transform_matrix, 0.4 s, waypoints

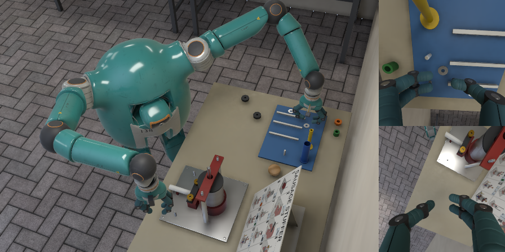R 546 -132 302, -1 0 -100, 27 96 0, 27, tips 0 -22 145, 12 22 147, -12 21 147. L 288 603 48, 0 2 -100, -72 -70 -1, 30, tips 0 24 129, 12 -23 130, -12 -23 131. Base. Camera 1216 -184 1463, -61 18 -77, 39 92 -10
right matrix: -0.964 0.265 -0.014 0.546 0.265 0.964 0.000 -0.132 0.014 -0.003 -1.000 0.302; gripper: 0.027; thumb: 0.000 -0.022 0.145; index: 0.012 0.022 0.147; middle: -0.012 0.021 0.147
left matrix: 0.698 -0.716 -0.002 0.288 -0.716 -0.698 0.019 0.603 -0.015 -0.012 -1.000 0.048; gripper: 0.030; thumb: 0.000 0.024 0.129; index: 0.012 -0.023 0.130; middle: -0.012 -0.023 0.131
base: 0.000 0.000 0.000

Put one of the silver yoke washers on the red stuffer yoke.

right matrix: -0.964 0.265 -0.014 0.545 0.265 0.964 0.000 -0.132 0.014 -0.004 -1.000 0.301; thumb: 0.000 -0.023 0.145; index: 0.012 0.021 0.147; middle: -0.012 0.022 0.147
left matrix: 0.677 -0.736 -0.020 0.286 -0.736 -0.676 -0.014 0.600 -0.003 0.024 -1.000 0.011; gripper: 0.029; index: 0.012 -0.022 0.130
